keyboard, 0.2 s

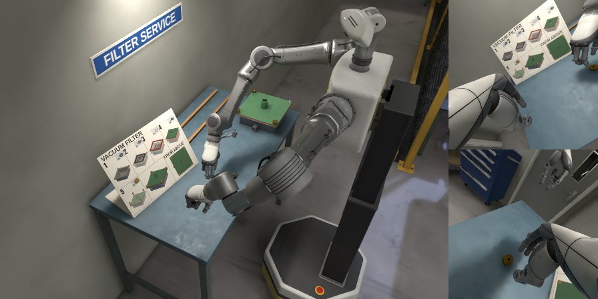R -48 1193 1142, 0 100 0, -31 0 -95, 39, tips 14 23 134, 25 78 135, 7 78 136, -11 43 71. L -87 1077 845, 0 100 0, 88 0 -47, 9, tips 16 -33 134, 16 -69 135, 7 -47 80, -11 -44 71. Base. Camera 1250, 0 68 74, 100 0 0

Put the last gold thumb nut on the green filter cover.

R> d8 f11 s4 L> x1
